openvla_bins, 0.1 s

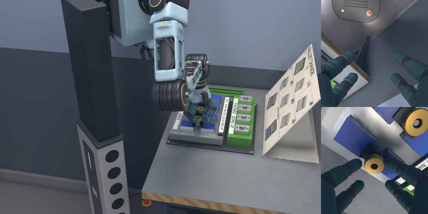R 148 46 1509, 11 90 42, 88 -28 38, 34, tips 18 -25 131, 19 25 131, -19 24 131, -19 -24 131. L -36 -195 1793, 3 84 55, -58 -43 69, 52, tips 19 34 131, 19 -34 131, -19 -34 131, -19 34 131. Base. Camera 922, -3 -84 -55

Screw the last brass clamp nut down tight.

130 127 130 127 93 105 78 128 128 128 128 128 128 128 128 128 128 128 128 128 128 128 128 128 128 118 128 128 128 128 128 128 128 128 128 128 128 128 128 128 128
